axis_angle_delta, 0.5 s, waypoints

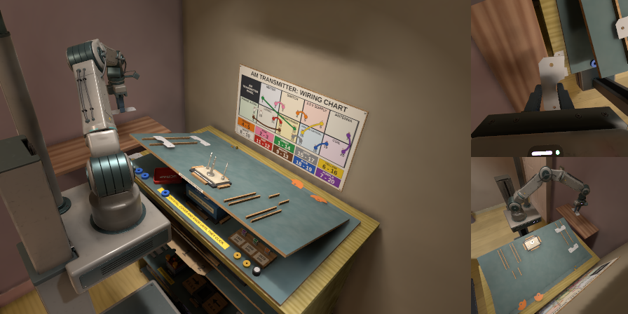R 347 554 1053, -1 -4 -100, -16 -99 4, 29. Base. Camera -189 -739 1700, 59 58 -56, 73 -68 7

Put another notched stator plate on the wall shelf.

position: -1.9 3.4 -4.0; rotation: 0.24 0.01 0.97 11.8; gripper: 2.4
base: 0.0 0.0 -0.1
